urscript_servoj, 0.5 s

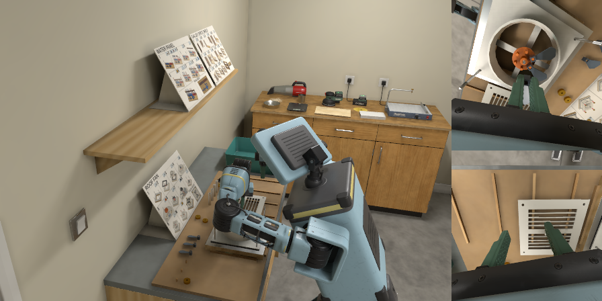R joints 121 79 -74 116 100 -107 22, 403 -411 185, 0 2 -100, -29 96 2, 60. L joints 126 2 -83 91 97 -96 17, 429 -73 175, 3 -2 -100, 95 30 3, 11. Torso joints 409. Base. Camera 33 1363 1141, 28 -86 -42, -95 -32 2
servoj([2.1090, 1.3721, -1.2994, 2.0161, 1.7519, -1.8615, 0.3799]) # right
rq_move(116) # right
servoj([2.1923, 0.0422, -1.4425, 1.5885, 1.7014, -1.6783, 0.2992]) # left
rq_move(229) # left
set_torso([0.409])
set_base([0.000, 0.000, 0.0000])

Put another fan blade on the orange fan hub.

servoj([2.1083, 1.3727, -1.2998, 2.0162, 1.7520, -1.8606, 0.3794]) # right
servoj([2.1302, 0.0164, -1.4798, 1.6051, 1.6450, -1.6297, 0.2794]) # left
rq_move(255) # left
